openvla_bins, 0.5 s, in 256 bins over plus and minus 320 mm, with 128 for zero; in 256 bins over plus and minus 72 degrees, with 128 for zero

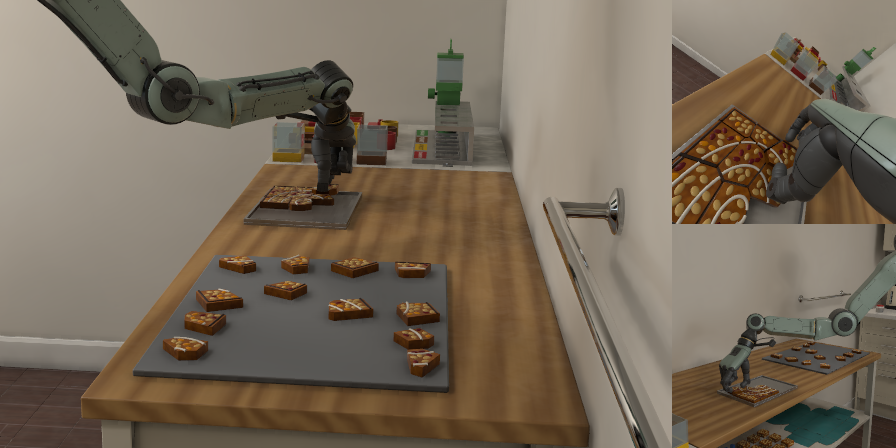R -19 -71 2120, -2 96 27, 13 -26 96, 27, tips 22 25 129, 22 87 131, 8 54 76, -14 52 68. Base. Camera 513, 1 -96 -26

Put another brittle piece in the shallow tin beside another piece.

128 130 129 128 128 128 25 128 127 128 128 129 129 128 128 128 128 128 128 128 128 128
